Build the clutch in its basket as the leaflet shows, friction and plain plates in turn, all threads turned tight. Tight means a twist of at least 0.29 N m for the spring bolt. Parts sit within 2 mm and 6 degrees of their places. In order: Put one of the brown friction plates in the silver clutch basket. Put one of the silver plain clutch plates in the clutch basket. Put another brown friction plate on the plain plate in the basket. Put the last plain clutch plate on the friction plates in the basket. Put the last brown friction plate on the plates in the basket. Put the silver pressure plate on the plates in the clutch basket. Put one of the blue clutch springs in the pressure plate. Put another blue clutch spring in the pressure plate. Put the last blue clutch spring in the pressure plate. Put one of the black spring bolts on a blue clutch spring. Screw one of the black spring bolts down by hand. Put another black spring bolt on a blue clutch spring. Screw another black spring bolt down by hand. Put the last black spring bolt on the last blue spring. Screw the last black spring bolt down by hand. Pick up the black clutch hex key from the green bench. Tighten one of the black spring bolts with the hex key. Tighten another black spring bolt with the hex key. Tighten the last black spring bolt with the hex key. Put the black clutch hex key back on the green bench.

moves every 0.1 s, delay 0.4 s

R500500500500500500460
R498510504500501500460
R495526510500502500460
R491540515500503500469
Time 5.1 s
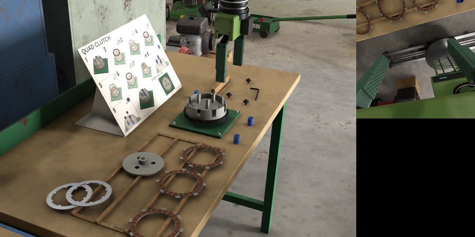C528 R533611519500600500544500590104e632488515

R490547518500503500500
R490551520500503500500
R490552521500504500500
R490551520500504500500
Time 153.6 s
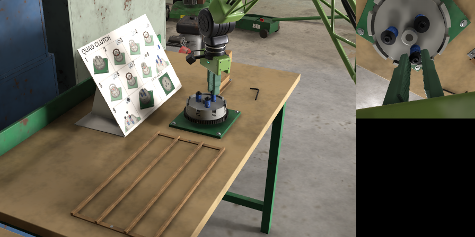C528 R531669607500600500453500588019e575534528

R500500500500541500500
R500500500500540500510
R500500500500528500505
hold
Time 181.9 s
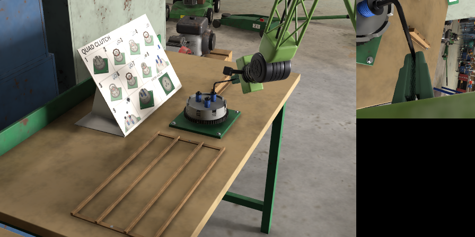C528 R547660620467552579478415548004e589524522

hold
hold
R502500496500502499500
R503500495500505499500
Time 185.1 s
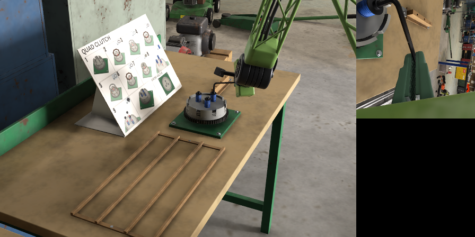C528 R550660614493552585493415552004e580523516

R500500497
hold
hold
R501500496499502499500
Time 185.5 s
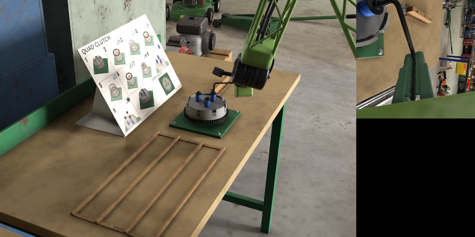C528 R550660613497553585496415553004e578523516

R501500494499504499500
R501500494499504500500
hold
hold
R501500496500502500500
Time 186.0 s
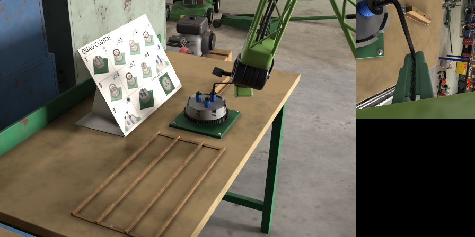C528 R550660613498552585496415552004e578523515

R501500494500504500500
R501500494500504500500
R500500496
hold
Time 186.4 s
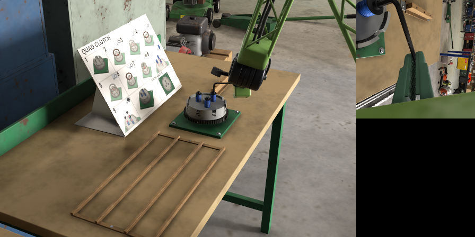C528 R550660612502553585499415553004e576523515

hold
R500500496499502499500
R501500494499504499500
R500500494499504500500
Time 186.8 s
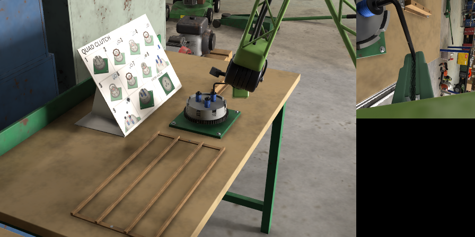C528 R550660611505552585501415552004e575523514

R500500496
hold
hold
R500500496500502499500
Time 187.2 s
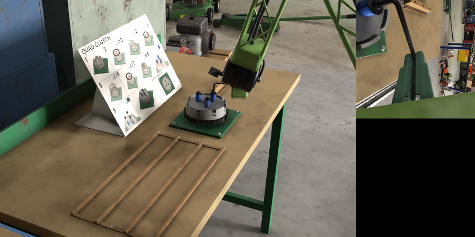C528 R551660611509552585503415552004e574524514

R500500494500504499500
hold
R500500496499501500500
hold
hold
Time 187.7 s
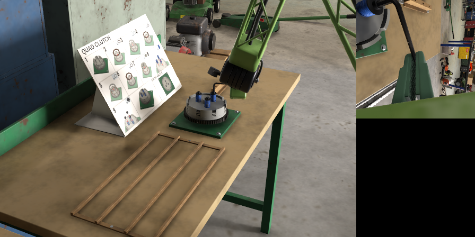C528 R551660610513552584505415552004e572524513

R500500495500502500500
R500500494500504500500
R500500494499503499500
hold
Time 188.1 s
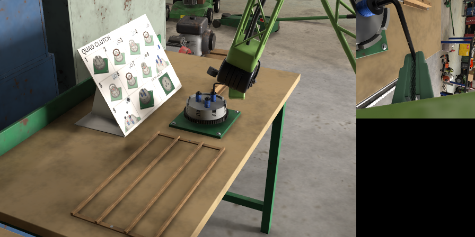C528 R551660610513553584506415552004e572524513

R499500497499500500500
hold
R500500497
R500500495500502500500
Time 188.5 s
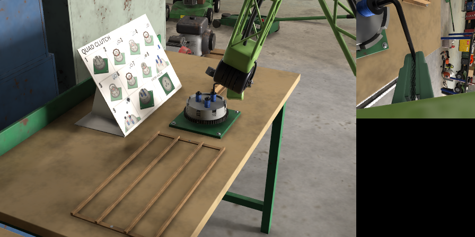C528 R551660609517552583508415552004e571524512

R500500494500504500500
R499500494499503500500
R499500496499501500500
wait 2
R499500495499502499500
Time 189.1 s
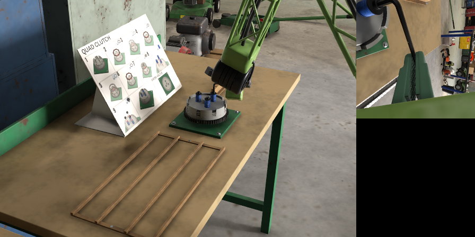C528 R551660608521552583511415551004e569525512

R499500494499504499500
R499500494500503500500
R499500496
R499500497499500500500
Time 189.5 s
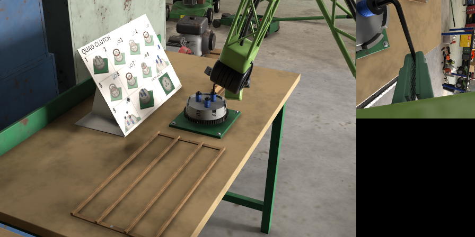C528 R551660608522553582511415551004e569525512

hold
hold
R499500495500502500500
R499500494499504500500
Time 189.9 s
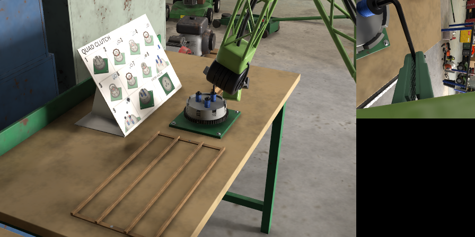C528 R551660607524553582513415551004e568525511

R499500494499503499500
hold
hold
R499500495499502500500
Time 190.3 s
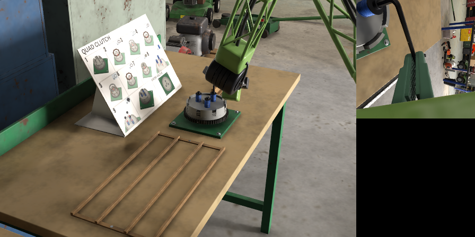C528 R551660606527553581515415550004e567525511

R499500494499505500500
hold
hold
hold
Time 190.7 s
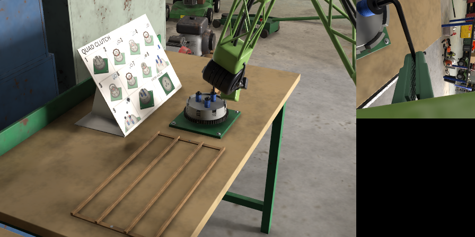C528 R551660606528553580515415550004e566525511

R498500495500502500500
R498499494500503500500
hold
hold
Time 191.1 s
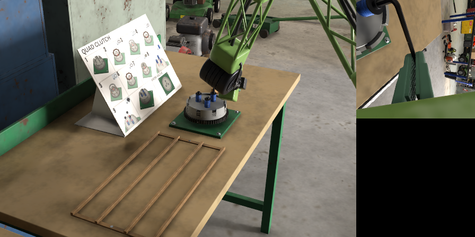C528 R551660605532553579517415550004e565526511

R499500497
R500499500
R501499504499496500500
R500499507500492500500
R500496506500492501500
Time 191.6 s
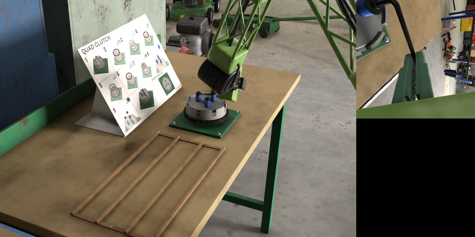C528 R551660605533552578518415549004e565526511

R499494504500493500500
R497493508500488500500
R495495514500481500500
R494497516500477501500
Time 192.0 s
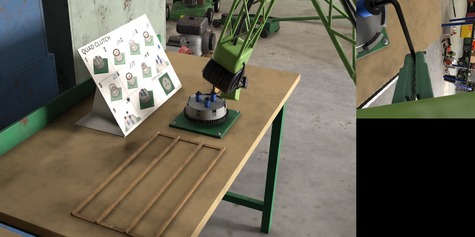C528 R551660607527553580514415551004e567526511

R493498515500477501500
R492499514500478500500
R491499513500479500500
R489499512500479501500
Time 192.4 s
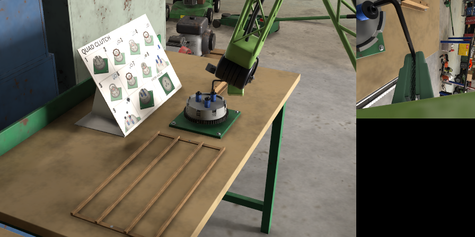C528 R549657612507553585501415553004e575522513

R489499512500479501500
R489499511500480501500
R488500509500480500500
R488499509500480500500
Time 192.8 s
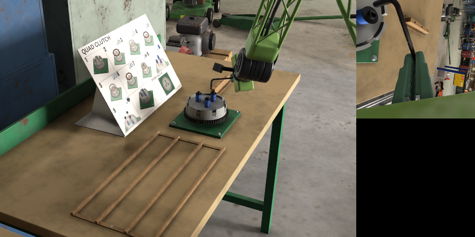C528 R546657617484553583487415551004e582522516

R487499509500481501500
R487500508500481501500
R485500507500480500500
R486500506500480500500
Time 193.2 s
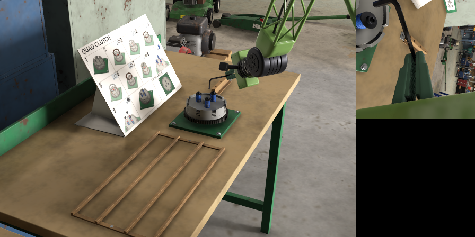C528 R540657622458553574471415544004e590523522

R484500505500480501500
R484500505500479501500
R483500504500478500500
R481500503500477500500
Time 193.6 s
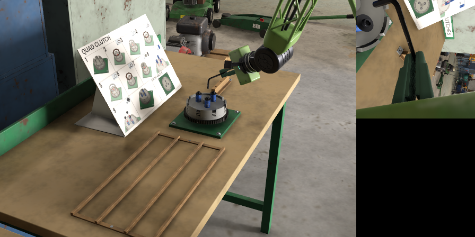C528 R535657625440553560460415535004e595526528

R479500502499476501500
R477500500499474501500
R476500498500471500500
R475501496500470500500
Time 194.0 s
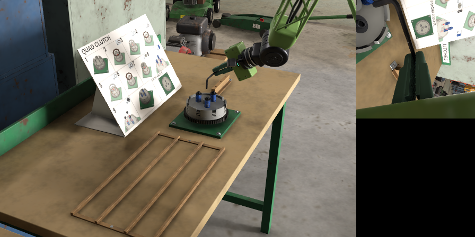C528 R527656627424553539451415521004e598532535

R476501494499470501500
R476501491499470501500
R477501489500469500500
R478502487500469500500
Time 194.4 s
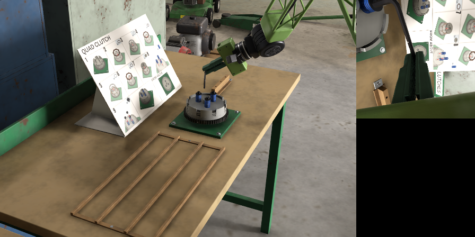C528 R517657626416553506447415500004e596542544

R480501486499470501500
R482501484499471501500
R483501483500472500500
R488501486500478500500
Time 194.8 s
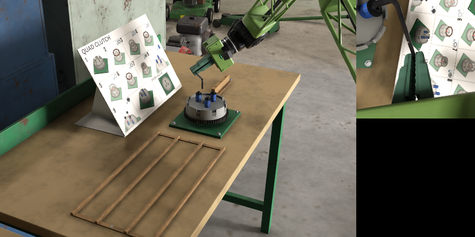C528 R507657622422554468452416477004e589556553

R492501491499485501500
R497500495499492501500
hold
hold
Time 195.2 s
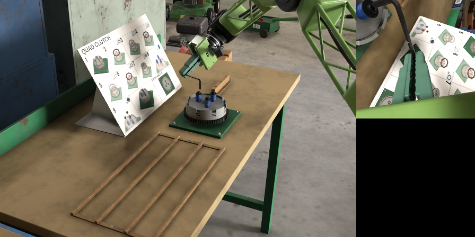C528 R501658616440554441464416460004e578570558

hold
hold
hold
hold
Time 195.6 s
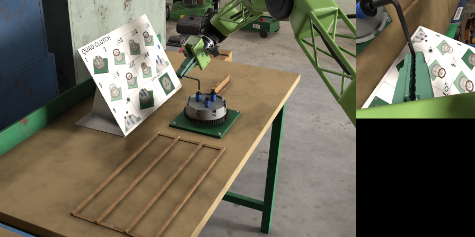C528 R500658614444553436467415459004e576573560

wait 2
R500500500501501501500
R500501501502502502500
R500502501501502502500
R500503500
R500503500
R500502500
R500504500
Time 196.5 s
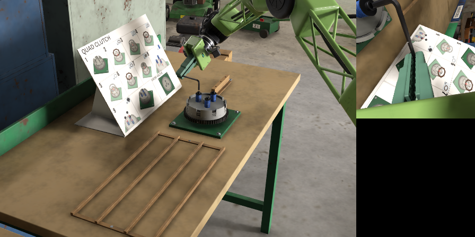C528 R500658615441553438468415458004e577572559

R500504500
hold
hold
hold
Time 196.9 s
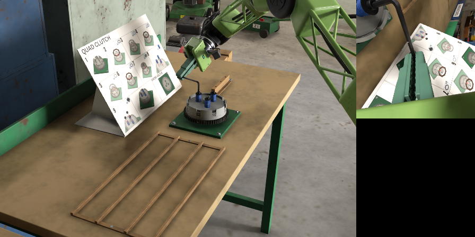C528 R500659615441552438468415458004e577572559

R504500507501510500500
R508499514501521500500
R511498516501525501500
R512500515500524499500
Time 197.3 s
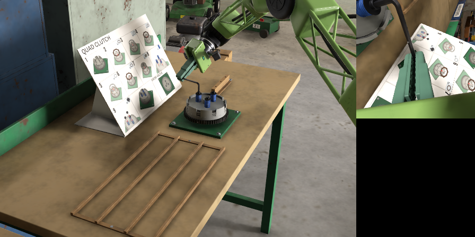C528 R500660615441552438468415458004e577573560

R513500514500524499500
R515499513500525499500
R516500511500524499500
R517500509500524499500
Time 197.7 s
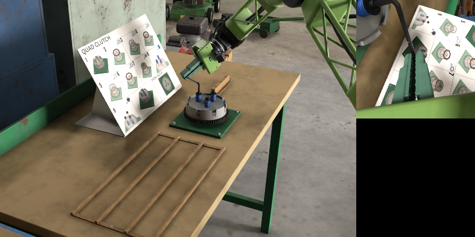C528 R503660620424552461457415471004e585562556

R518500508499524499500
R519500506499524499500
R520500504499524499500
R520499502499524499500
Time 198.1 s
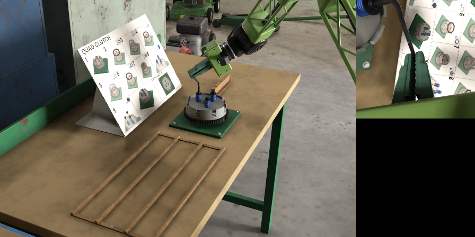C528 R509660625414551492450414488004e591550549

R520500500498523499500
R520500498498522499500
R519500496498521499500
R517500495498520499500
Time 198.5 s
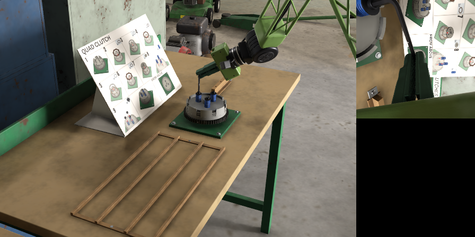C528 R515660627416551520449414504004e593542543

R515500494498517499500
R511500494498512500500
R508500495498507500500
hold
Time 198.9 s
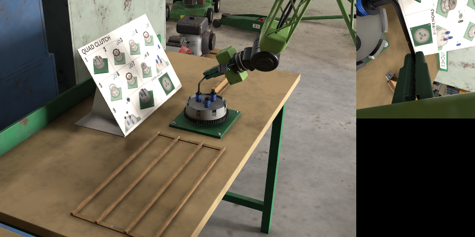C528 R522660627428551546453414521004e593534535

R504500497499501500500
hold
hold
hold
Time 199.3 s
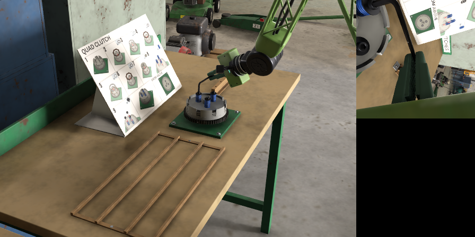C528 R526660626437552558457415530004e590530531

R503500497
R504500496499498500500
R504500496
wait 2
R504501497500500499500
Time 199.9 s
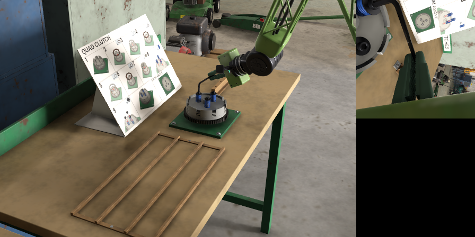C528 R526660625437552558458415530004e590530530

R504501496500502499500
R504501496
hold
hold
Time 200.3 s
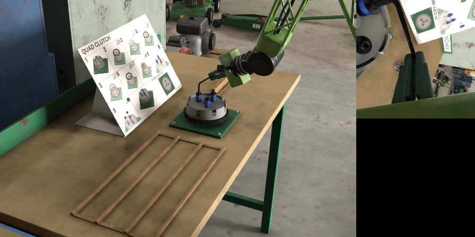C528 R527660625437552558458415530004e591530530

R502501498
R499500500
R496500502500496500500
R493499503500491500500
R495497502500492500500
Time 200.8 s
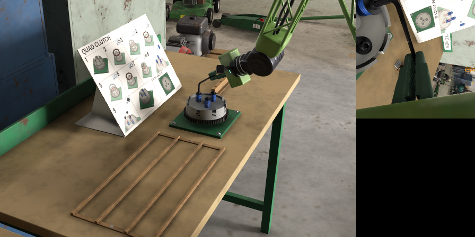C528 R527660625438552559458415531004e590530530

R496494501500494500500
R493494501500490500500
R490496500500483500500
R488497499500479501500
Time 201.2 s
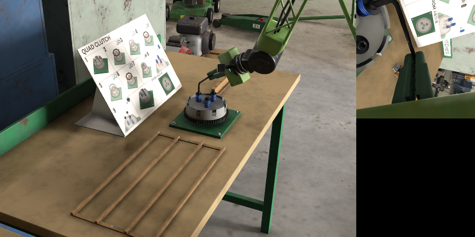C528 R525659626433553552455415527004e592531532

R487497496500476501500
R485499494500474500500
R485499493500473500500
R485499491500472500500
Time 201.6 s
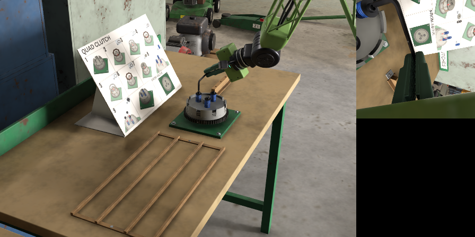C528 R522657626425552540451415519004e593532533

R486499489499472500500
R486500487499472501500
R487500485499472501500
R488500484500473500500
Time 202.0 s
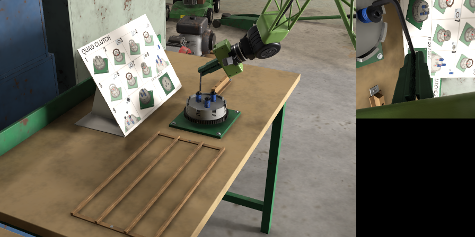C528 R515656623415553506447415496004e594541543

R489500482500473500500
R490500481499472500500
R492502480499472500500
R493501478499473501500
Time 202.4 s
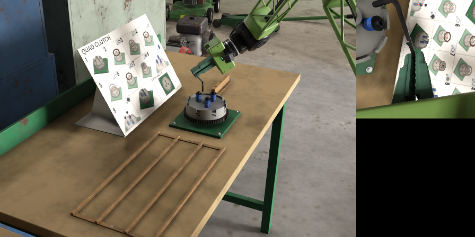C528 R509656617420553472453415476004e590551550

R495500477500473501500
R496502477500473500500
R498501477499473500500
R500501478499475500500
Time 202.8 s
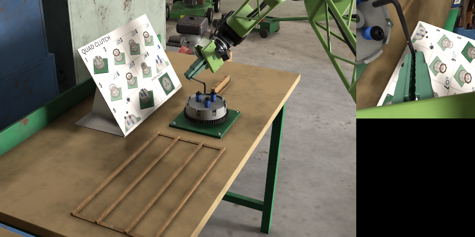C528 R506657610435553445464415461004e584559554

R501501483499480500500
R501501488500487500500
R500501495500494500500
hold
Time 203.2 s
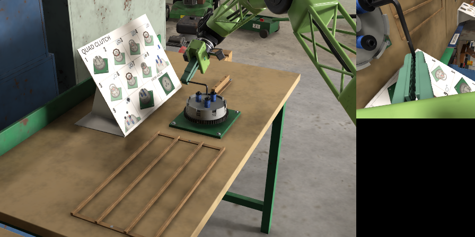C528 R505657600460552425481415451004e574568555

hold
hold
hold
hold
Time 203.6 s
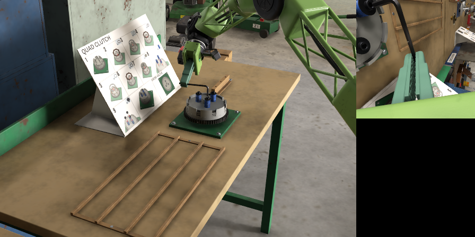C528 R505657596473552419490415448004e568572555

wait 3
R500500500496499500500
R501501499492499501500
R501503500
R500502500
R499502500
R500504500
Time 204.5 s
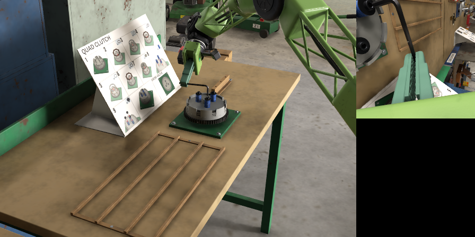C528 R505657596474549417490413451004e568575557

R501503500
R500504500
hold
R500503500500500501500
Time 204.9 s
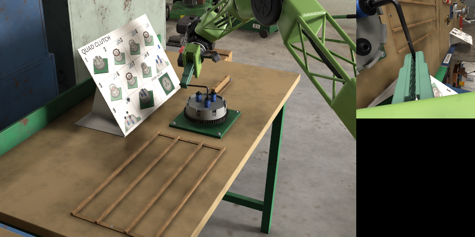C528 R505659596473546415491411455004e567576557

R500502500
hold
hold
R500499500
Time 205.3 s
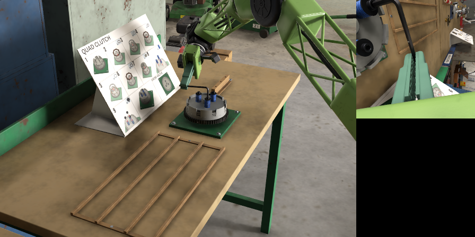C528 R505659596474546415490411455004e567577558

R500497500
R500495500
R500495500
R500497500
hold
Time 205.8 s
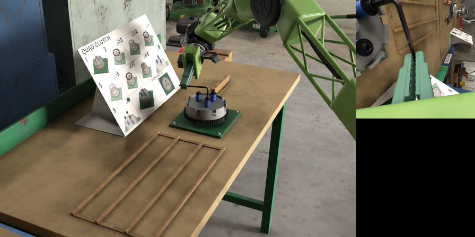C528 R505659596473546415490411455004e567577558

hold
hold
hold
hold
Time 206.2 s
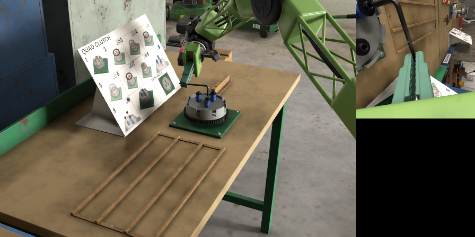C528 R505657596473546415491411455004e568576557

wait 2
R500500500498501500500
R500501500497501501500
hold
R500502500
R500503500
R500504500
R500503500
R500503500
